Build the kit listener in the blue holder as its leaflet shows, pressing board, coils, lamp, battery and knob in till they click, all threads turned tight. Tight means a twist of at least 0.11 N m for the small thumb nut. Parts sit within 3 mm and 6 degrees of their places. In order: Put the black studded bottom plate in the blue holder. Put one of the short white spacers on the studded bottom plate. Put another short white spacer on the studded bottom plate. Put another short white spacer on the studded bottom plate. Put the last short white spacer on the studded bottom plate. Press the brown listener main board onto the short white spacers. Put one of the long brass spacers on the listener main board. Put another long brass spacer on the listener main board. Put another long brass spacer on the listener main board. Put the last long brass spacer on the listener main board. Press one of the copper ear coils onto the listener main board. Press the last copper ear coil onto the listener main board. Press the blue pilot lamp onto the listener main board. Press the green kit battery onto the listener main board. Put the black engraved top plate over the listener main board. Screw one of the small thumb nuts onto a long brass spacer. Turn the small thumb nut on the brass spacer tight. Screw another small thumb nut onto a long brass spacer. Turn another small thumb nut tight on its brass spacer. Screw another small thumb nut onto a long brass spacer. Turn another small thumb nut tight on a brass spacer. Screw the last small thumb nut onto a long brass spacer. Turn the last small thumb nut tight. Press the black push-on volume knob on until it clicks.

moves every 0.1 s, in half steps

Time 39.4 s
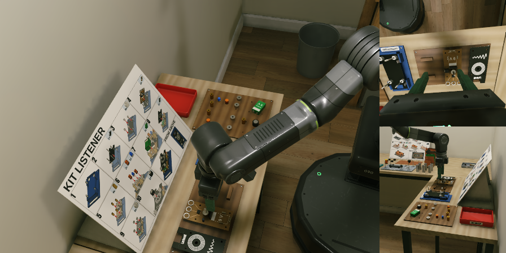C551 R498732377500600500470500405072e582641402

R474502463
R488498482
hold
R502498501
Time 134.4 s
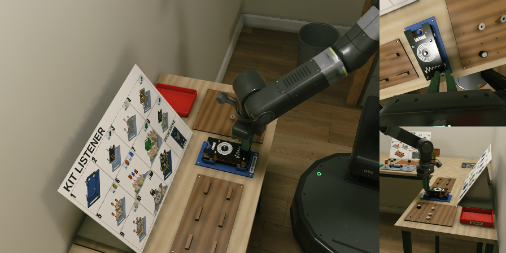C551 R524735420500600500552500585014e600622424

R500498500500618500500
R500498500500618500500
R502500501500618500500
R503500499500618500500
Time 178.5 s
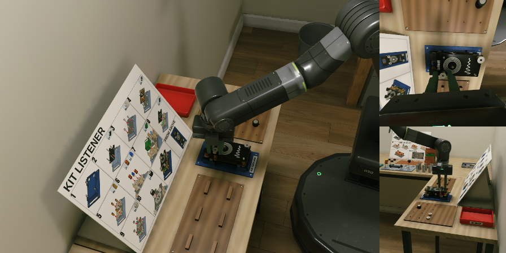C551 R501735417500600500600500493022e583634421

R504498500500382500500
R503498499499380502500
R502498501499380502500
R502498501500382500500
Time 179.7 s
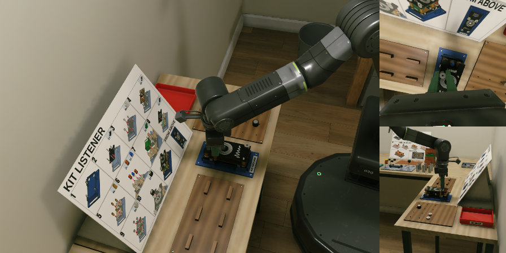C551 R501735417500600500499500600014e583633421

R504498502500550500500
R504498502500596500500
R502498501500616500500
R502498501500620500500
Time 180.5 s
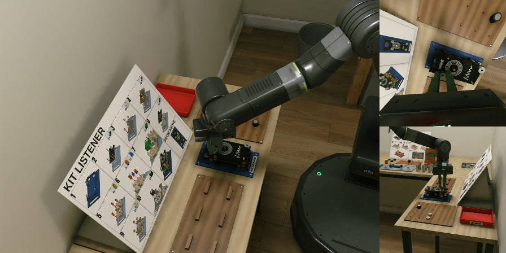C551 R501735417500600500600500499014e583633421

R502498501500618500500
R502498501500620500500
R502498501500620500500
R502498501500618500500
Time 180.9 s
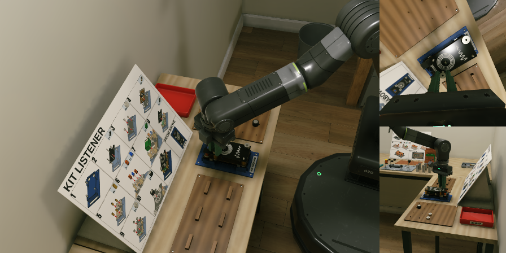C551 R501735417500600500561500421014e583633421

R502498501500618500500
R502498501499620502500
R502498501499620502500
R502498501500618500500
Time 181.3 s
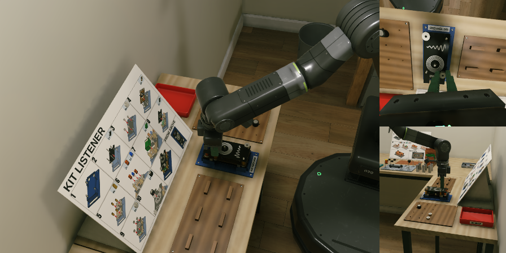C551 R501735417500600500476500403014e583633421

R502498501500618500500
R502498501500618500500
R502498501500620500500
R502498501499620502500
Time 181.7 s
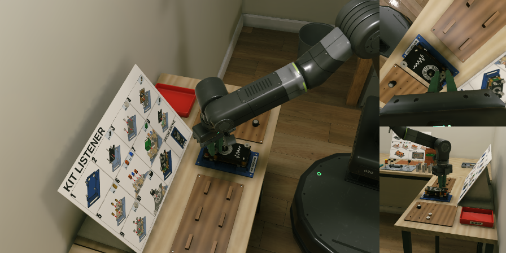C551 R501735417500600500409500458014e583634421

R502498501499618502500
R502498501500618500500
R502498501500618500500
R502498501500618500500
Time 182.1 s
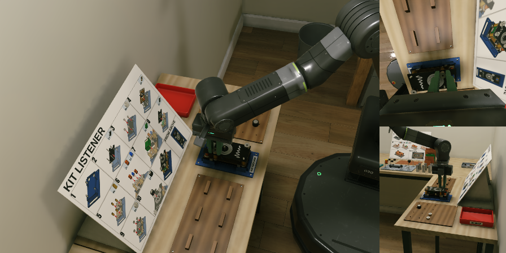C551 R501735417500600500410500544014e583633421

R502498501500620500500
R504498502500612500500
R504498502500570500500
hold
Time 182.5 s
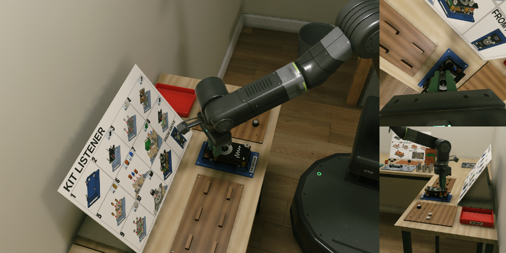C551 R501735417500600500456500590014e583633421

hold
hold
R502498501500500500510
R502498501500500500507
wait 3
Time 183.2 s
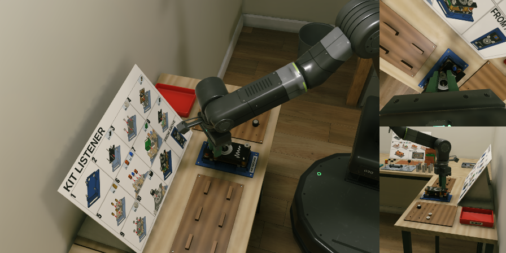C551 R501735417500600500456500590021e583633421

hold
R504498502500472500500
R504498502500426500500
R502498501500394500500
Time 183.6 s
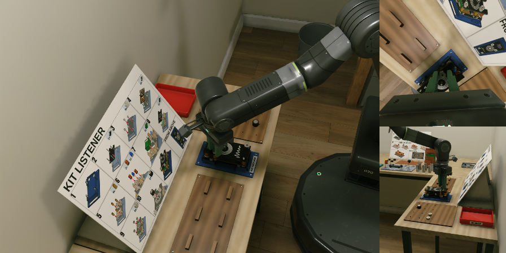C551 R501735417500600500434500575021e583633421

R503498499500382500500
R503498499500380500500
R502498501500382500500
R502498501500382500500
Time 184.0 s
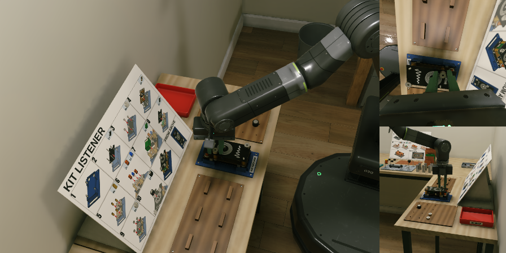C551 R501735417500600500400500496021e583633421

R502500501500380500500
R502498501500380500500
R502498501500382500500
R502498501500382500500
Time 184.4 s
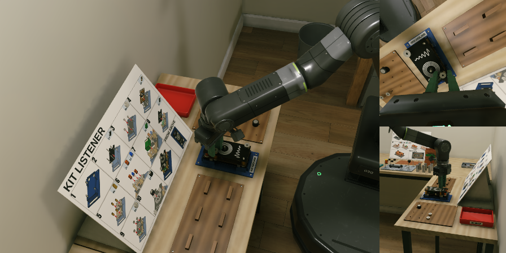C551 R501735417500600500441500419021e583633421

R502498501500382500500
R502498501500382500500
R503498499500380500500
R503498499500380500500
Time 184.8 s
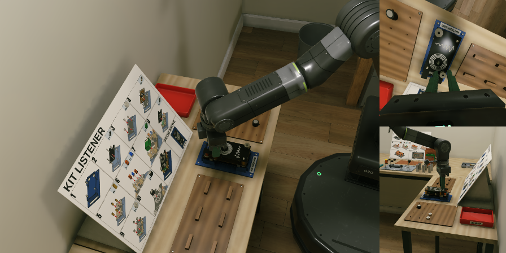C551 R501735417500600500526500404021e583633421

R502498501500382500500
R502498501500382500500
R504500502500382500500
R502498501500382500500
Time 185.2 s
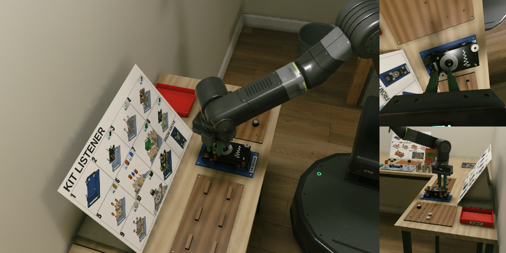C551 R501735417500600500592500460021e583633421

R502498501500380500500
R502498501500380500500
R503498499500382500500
R503498499499382502500
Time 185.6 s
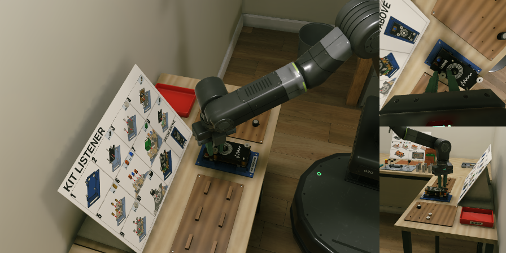C551 R501735417500600500588500547021e583634421

R502498501499382502500
R502498501500382500500
R502498501500380500500
R502500501500408500479
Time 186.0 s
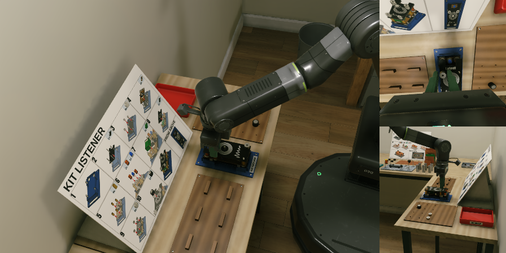C551 R501735417500600500529500596021e583634421

R504498502500456500500
hold
hold
R502498501
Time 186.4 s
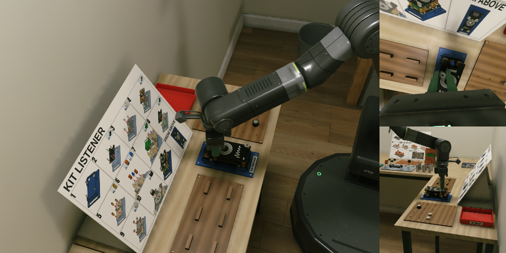C551 R501735417500600500498500600015e583633421

hold
R502498501499526502500
R502498501499574502500
R502498501500608500500
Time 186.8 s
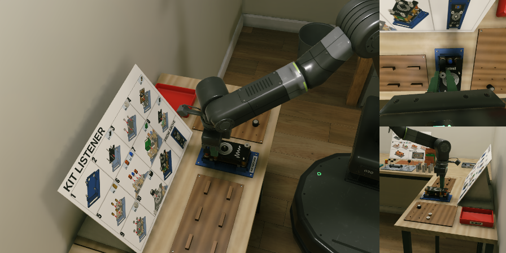C551 R501735417500600500534500594015e583633421

R502498501500618500500
R502498501500618500500
R502498501500618500500
R502498501500618500500
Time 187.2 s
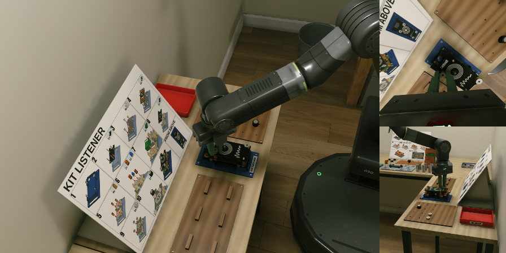C551 R501735417500600500595500532015e583633421

R502498501500620500500
R502498501500620500500
R502498501500618500500
R504498502500618500500
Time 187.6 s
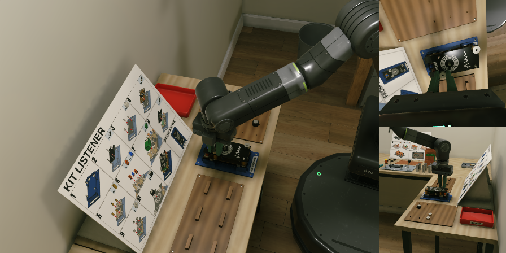C551 R501735417500600500584500446015e583633421

R504498502500620500500
R504498502500620500500
R504498502500618500500
R504498502500618500500
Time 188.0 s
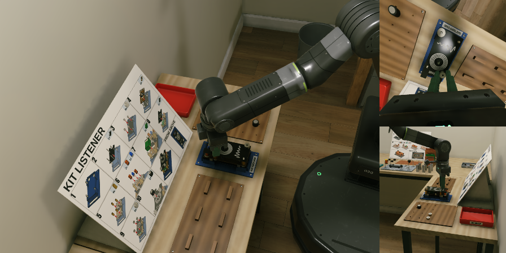C551 R501735417500600500510500400015e583633421

R504498502500618500500
R504498502500620500500
R504498502500620500500
R502498501500618500500
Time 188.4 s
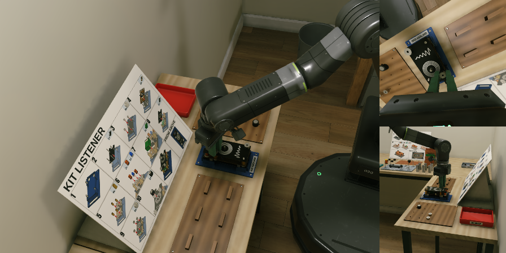C551 R501735417500600500436500423015e583633421

R502498501500618500500
R502498501500618500500
R502498501500620500500
R502498501500620500500
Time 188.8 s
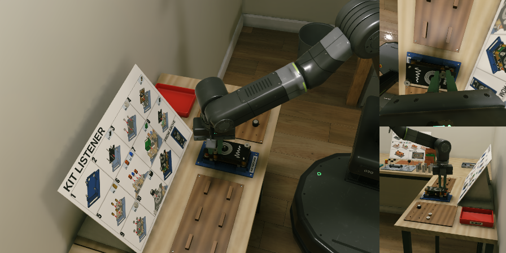C551 R501735417500600500401500513015e583634421

R502498501500618500500
R502498501500618500500
R502498501500620500500
R502498501500592500500
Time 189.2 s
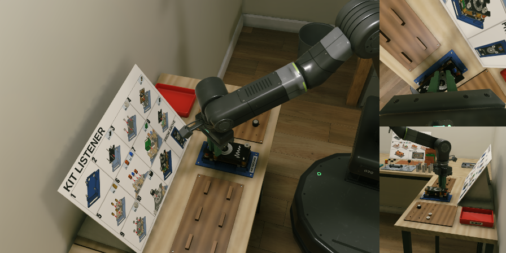C551 R501735417500600500439500579015e583634421

R502498501500544500500
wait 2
R502498501500500500510
R502498501500500500507
hold
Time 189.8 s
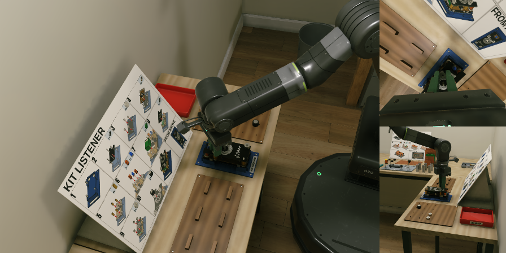C551 R501735417500600500456500590015e583634421

hold
hold
hold
R503498499500492500500
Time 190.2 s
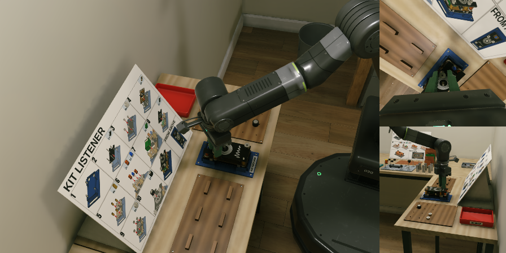C551 R501735417500600500456500590022e583634421

R503498499500450500500
R502500501499406502500
R502500501499386502500
R502498501500382500500
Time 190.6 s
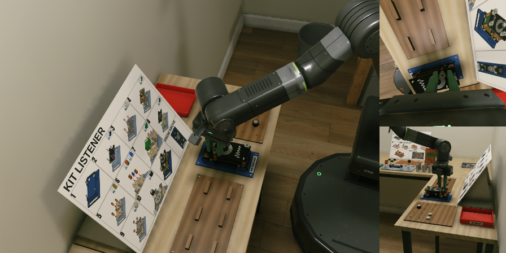C551 R501735417500600500413500550022e583633421

R502498501500380500500
R502498501500380500500
R504498502500382500500
R503498499500382500500
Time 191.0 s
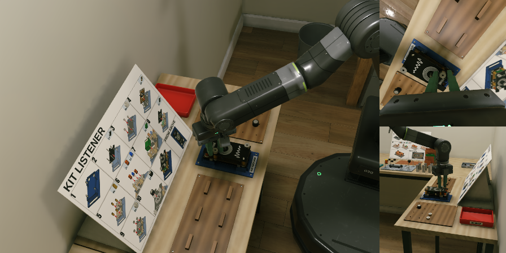C551 R501735417500600500412500453022e583634421

R503498499500380500500
R502498501500380500500
R502498501500382500500
R502498501500382500500
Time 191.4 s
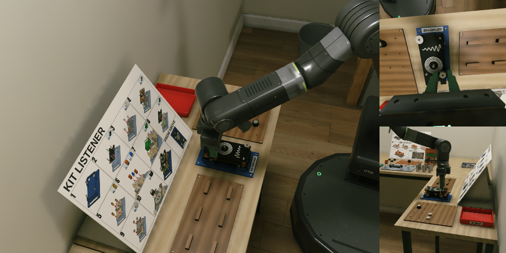C551 R501735417500600500471500404022e583634421

R502498501500382500500
R502498501500382500500
R502498501500382500500
R502498501500380500500
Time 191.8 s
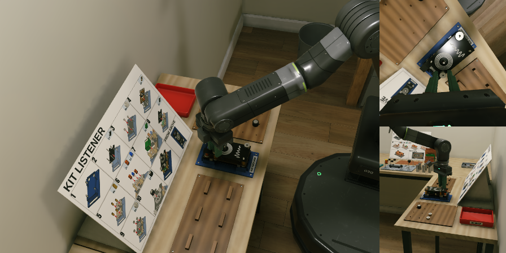C551 R501735417500600500556500417022e583634421

R504498502500380500500
R504498502500382500500
R503498499499382502500
R503500499499382502500
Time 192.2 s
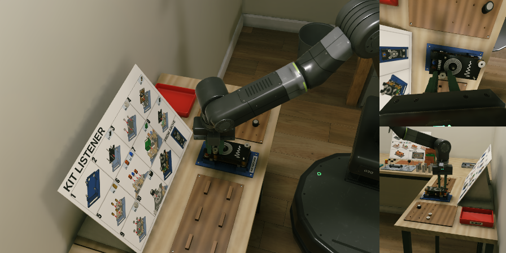C551 R501735417500600500600500504022e583633421

R502498501500382500500
R502498501500380500500
R502498501500380500500
R502498501500382500500
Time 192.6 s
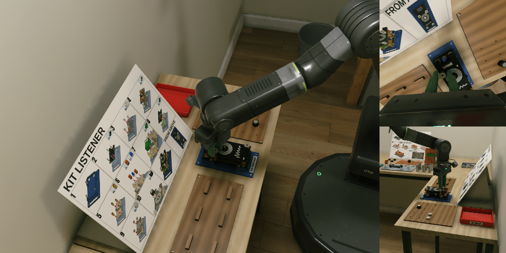C551 R501735417500600500559500581022e583634421

R502498501500382500500
R502498501499390502478
R503498499499430502500
hold
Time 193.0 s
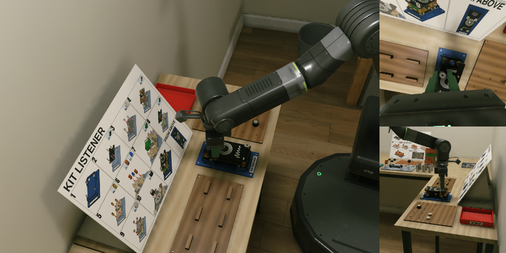C551 R501735417500600500500500600022e583633421

R502498501500496500500
hold
hold
R502500501500508500500
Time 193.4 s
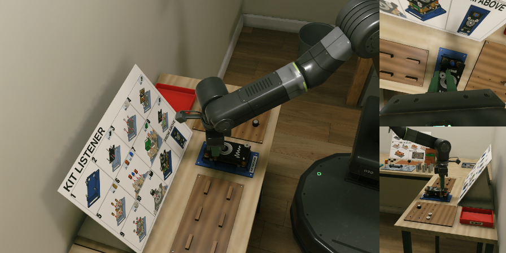C551 R501735417500600500499500600014e583633421

R502498501500550500500
R502498501500596500500
R502498501500616500500
R502498501500618500500
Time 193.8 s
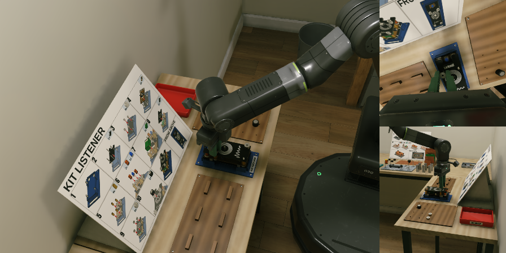C551 R501735417500600500555500584014e583633421

R502498501500618500500
R502498501500618500500
R502498501500618500500
R502498501500620500500
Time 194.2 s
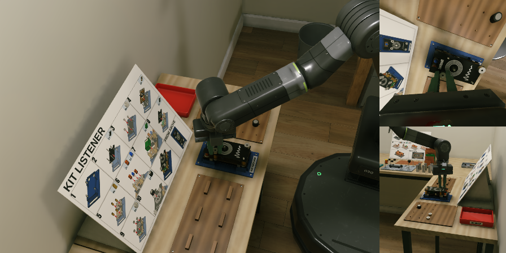C551 R501735417500600500600500499014e583633421

R502498501500620500500
R502498501500618500500
R502498501500618500500
R502498501500620500500
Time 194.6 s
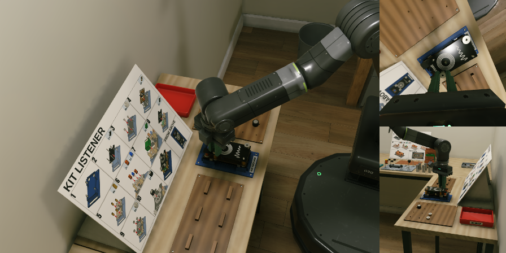C551 R501735417500600500570500428014e583633421

R502498501500620500500
R502498501500618500500
R502498501500618500500
R502498501500618500500
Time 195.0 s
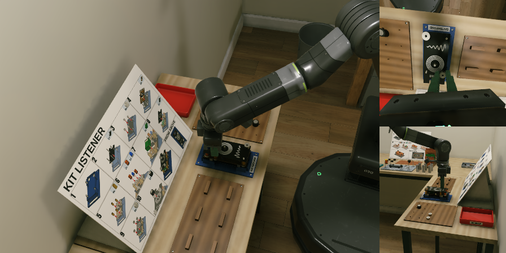C551 R501735417500600500476500403014e583634421

R502498501500620500500
R502498501499620502500
R502498501499618502500
R502498501500618500500
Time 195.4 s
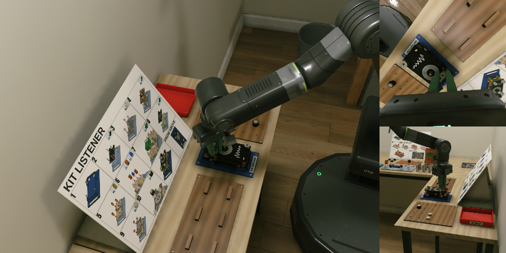C551 R501735417500600500409500458014e583634421

R502498501500620500500
R502498501500620500500
R502498501500618500500
R502498501500618500500
